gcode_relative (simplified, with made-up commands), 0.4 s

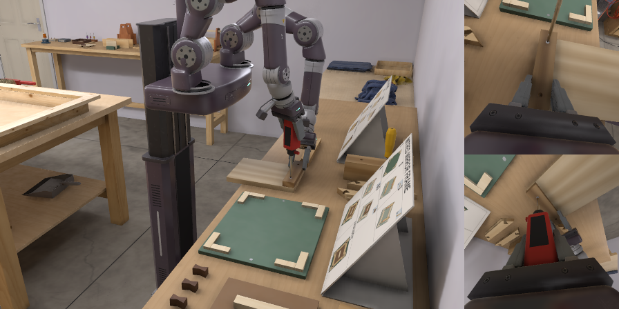R 356 -78 197, 20 36 -91, -88 48 -1, 46. L 355 19 41, 1 -66 -75, -100 0 -1, 39. Base. Camera 624 -1317 659, -33 86 -39, 93 36 0

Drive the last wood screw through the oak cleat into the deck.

T1 G91 G1 X0.3 Y-0.6 Z5.4 A0.0 B0.0 C0.0 S36.0
T2 G91 G1 X0.2 Y-0.6 Z0.0 A-0.1 B-0.2 C-0.1 S54.2
